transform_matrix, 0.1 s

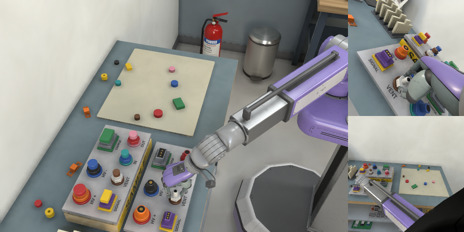R 460 609 54, -1 0 -100, 88 47 -1, 9, tips 14 24 122, 17 65 123, 7 31 73, -8 28 66, -17 30 58. Base. Camera 229 1204 1086, 25 -64 -72, -93 -38 1
matrix: -0.469 0.883 -0.014 0.460 0.883 0.469 0.000 0.609 0.006 -0.012 -1.000 0.054; gripper: 0.009; thumb: 0.014 0.024 0.122; index: 0.017 0.065 0.123; middle: 0.007 0.031 0.073; ring: -0.008 0.028 0.066; little: -0.017 0.030 0.058
base: 0.000 0.000 0.000

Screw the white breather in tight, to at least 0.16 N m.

matrix: -0.008 1.000 -0.003 0.457 1.000 0.008 -0.002 0.609 -0.002 -0.003 -1.000 0.054; gripper: 0.000; thumb: 0.018 0.046 0.114; index: 0.019 0.043 0.117; middle: 0.007 0.031 0.071; ring: -0.009 0.029 0.063; little: -0.016 0.031 0.058
